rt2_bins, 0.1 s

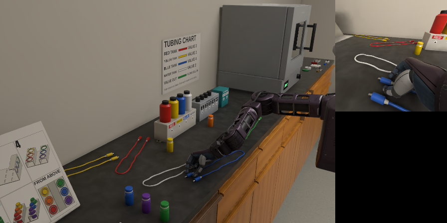R 522 183 13, 14 58 -80, 97 -24 0, 13, tips 12 21 104, 13 57 105, 5 36 62, -8 34 56, -18 33 50. Base. Camera 18 1114 653, 51 -78 -35, -83 -55 1

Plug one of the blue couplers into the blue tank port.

0 128 128 128 128 128 128 214 128 128 128 128 128 128 128 128 128 128 128 128 128 128 128 128 128 128
